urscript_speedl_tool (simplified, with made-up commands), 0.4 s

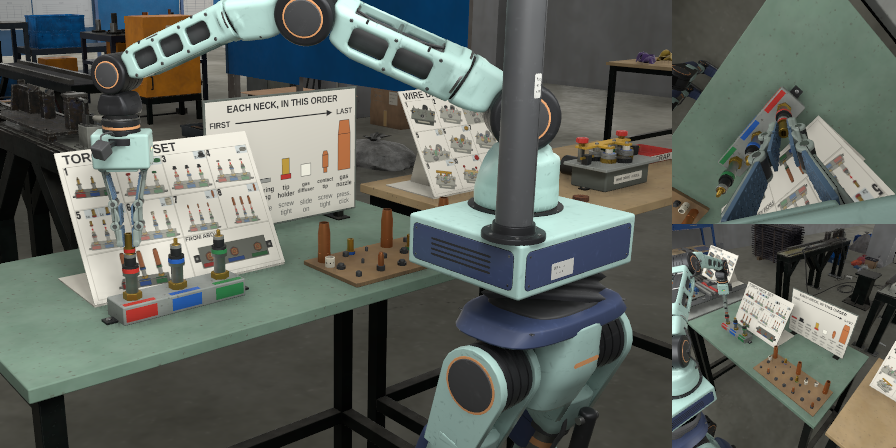R -363 432 1439, 0 100 1, -100 0 -8, 13. Base. Camera 586, 0 28 96, 100 0 0

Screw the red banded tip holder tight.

speedl(in_tool([0.001, 0.002, 0.001, 0.01, -0.01, 2.01]), a=5)
rq_move(254)
set_base([0.000, 0.000, 0.000])
